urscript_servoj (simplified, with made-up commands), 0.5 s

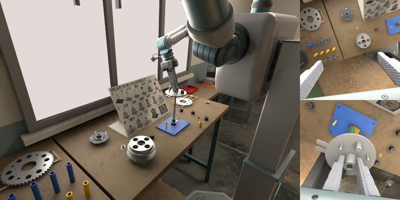R joints 99 5 -103 108 -68 80 -107, 393 53 255, -28 -13 -95, 42 -91 0, 27. L joints 15 134 7 103 138 -100 14, 353 491 649, 0 0 -100, 0 -100 0, 128. Torso joints 863. Base. Camera -228 752 579, 71 -58 -40, -63 -78 1
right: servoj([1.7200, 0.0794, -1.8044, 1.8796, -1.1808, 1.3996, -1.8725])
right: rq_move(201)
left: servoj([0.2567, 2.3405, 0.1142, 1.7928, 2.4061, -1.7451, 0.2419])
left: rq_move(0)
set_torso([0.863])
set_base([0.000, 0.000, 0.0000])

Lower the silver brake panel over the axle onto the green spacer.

right: servoj([1.6990, 0.0734, -1.8189, 1.8750, -1.2048, 1.3862, -1.8696])
right: rq_move(254)
left: servoj([0.2576, 2.3395, 0.1130, 1.7928, 2.4055, -1.7455, 0.2414])
set_base([0.000, 0.000, 0.0004])
